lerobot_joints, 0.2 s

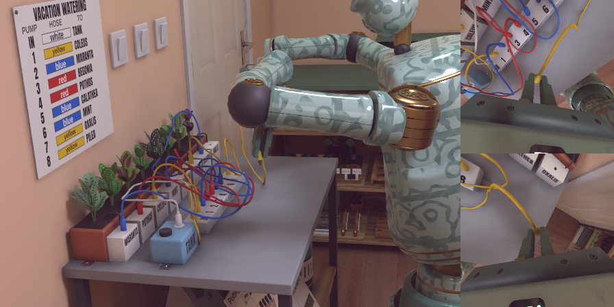R joints 119 63 -95 114 115 -111 -134, 541 -337 159, 29 -17 -94, 60 -73 32, 12. L joints 116 22 -88 114 127 -113 -108, 465 41 158, 20 0 -98, -82 -54 -17, 12. Torso joints 195. Base. Camera 106 1557 632, 26 -92 -29, -96 -26 -6
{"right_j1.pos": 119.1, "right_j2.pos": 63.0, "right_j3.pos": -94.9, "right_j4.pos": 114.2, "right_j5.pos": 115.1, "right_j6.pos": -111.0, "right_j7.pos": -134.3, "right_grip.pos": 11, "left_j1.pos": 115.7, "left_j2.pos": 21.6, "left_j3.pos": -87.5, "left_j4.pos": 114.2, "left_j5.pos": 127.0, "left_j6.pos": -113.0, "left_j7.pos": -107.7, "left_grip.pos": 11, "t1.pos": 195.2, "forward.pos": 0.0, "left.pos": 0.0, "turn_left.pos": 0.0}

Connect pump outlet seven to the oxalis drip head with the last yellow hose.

{"right_j1.pos": 115.4, "right_j2.pos": 62.9, "right_j3.pos": -91.4, "right_j4.pos": 111.0, "right_j5.pos": 105.7, "right_j6.pos": -100.3, "right_j7.pos": -131.2, "right_grip.pos": 0, "left_j1.pos": 111.4, "left_j2.pos": 18.0, "left_j3.pos": -83.8, "left_j4.pos": 111.1, "left_j5.pos": 114.4, "left_j6.pos": -107.8, "left_j7.pos": -103.8, "left_grip.pos": 0, "t1.pos": 195.4, "forward.pos": 0.0, "left.pos": 0.0, "turn_left.pos": 0.0}
